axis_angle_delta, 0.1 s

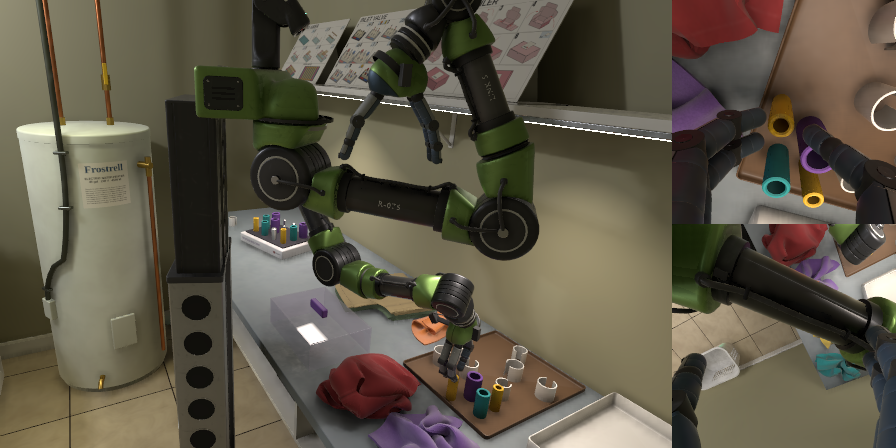R 233 -344 1479, 0 0 -100, 100 0 0, 126, tips 0 -75 146, 12 74 147, -12 74 147. L 487 -189 936, 0 0 -100, 80 60 0, 30, tips 0 24 145, 12 -23 146, -12 -23 146. Base. Camera 37 -1031 1590, 15 94 -32, 99 -15 5

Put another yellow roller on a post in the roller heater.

right position: 0.0 0.0 0.0; rotation: -0.95 -0.32 0.04 0.1
left position: -0.1 0.0 -1.7; rotation: -0.31 0.95 0.10 0.5; gripper: 3.0; thumb: 0.0 0.0 0.0; index: 0.0 0.1 0.0; middle: 0.0 0.0 0.0
base: 0.0 0.0 0.0
